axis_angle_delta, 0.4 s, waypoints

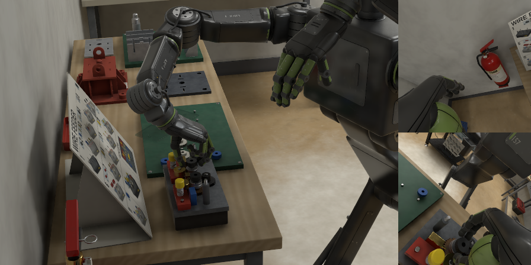R 444 -140 968, 1 0 -100, -96 28 -1, 29, tips 14 25 124, 23 69 125, 6 69 125, -10 40 66, -21 39 59. L 403 212 1278, 0 0 -100, -100 0 0, 96, tips 15 12 123, 21 -106 124, 4 -106 125, -13 -107 122, -28 -104 102. Base. Camera 1109 1028 1766, -45 -76 -47, -85 53 -4

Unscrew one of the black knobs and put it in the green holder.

right position: -0.2 -0.1 0.0; rotation: 0.01 -0.01 -1.00 53.0; gripper: 3.0; thumb: 0.0 0.0 0.0; index: 0.0 -0.1 0.0; middle: 0.0 0.0 0.0; ring: 0.0 0.0 0.0; little: 0.0 0.0 0.0
left position: 0.0 -0.1 0.0
base: 0.0 0.0 0.0
